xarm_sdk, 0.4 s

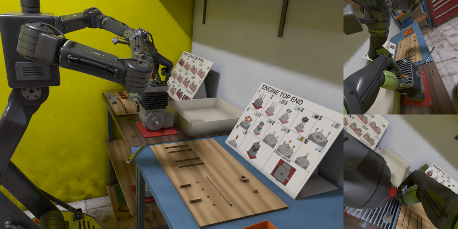R 523 -33 239, 7 5 -100, 100 3 7, 1, tips 14 35 124, 16 58 125, 7 44 64, -10 41 57, -22 41 52. L 455 40 238, 0 -19 -98, -30 94 -18, 0, tips 17 -36 124, 16 -59 126, 7 -44 64, -10 -41 57, -21 -40 52. Base. Camera 103 -1226 559, 34 87 -35, 94 -35 4
right.set_servo_cartesian([523.3, -33.2, 239.4, 176.0, -2.8, 92.0])
right.set_gripper_position(5)
right.move_thumb(13.7, 35.4, 123.8)
right.move_index(15.9, 58.3, 125.4)
right.move_middle(6.8, 43.8, 64.0)
right.move_ring(-9.7, 41.3, 56.8)
right.move_little(-21.7, 41.3, 51.7)
left.set_servo_cartesian([454.8, 40.0, 238.0, -169.7, -3.0, -162.5])
left.set_gripper_position(1)
left.move_thumb(16.8, -36.4, 124.1)
left.move_index(15.6, -59.2, 125.5)
left.move_middle(6.7, -43.8, 64.5)
left.move_ring(-9.8, -40.6, 57.4)
left.move_little(-21.5, -40.4, 51.8)
base.move(0.0, 0.0, 0.0)

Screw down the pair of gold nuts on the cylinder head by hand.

right.set_servo_cartesian([523.6, -33.3, 239.6, 176.0, -2.6, 90.6])
right.set_gripper_position(3)
right.move_thumb(16.2, 46.9, 119.9)
right.move_index(18.0, 45.7, 120.5)
right.move_middle(6.8, 44.3, 62.8)
right.move_ring(-9.8, 41.9, 56.3)
right.move_little(-21.4, 41.3, 51.6)
left.set_servo_cartesian([454.3, 40.1, 237.9, -169.6, -2.8, -164.1])
left.set_gripper_position(0)
left.move_thumb(15.4, -48.6, 120.1)
left.move_index(18.0, -45.5, 120.7)
left.move_middle(6.7, -44.8, 63.2)
left.move_ring(-10.6, -41.8, 56.2)
left.move_little(-21.5, -41.5, 50.6)
